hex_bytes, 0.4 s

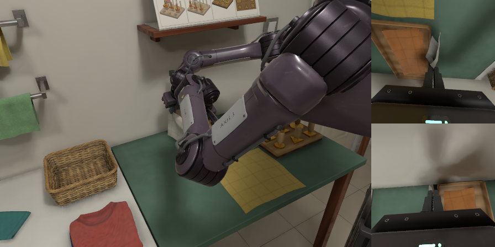R -76 521 1001, -26 84 48, 88 1 47, 2. L 10 520 838, -21 90 39, -89 -1 -46, 2. Base. Camera 648, -2 51 86, 100 4 0

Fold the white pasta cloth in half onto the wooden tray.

7F19EB82D84A80D84EFF180461183C7D97F780CFFF800800800
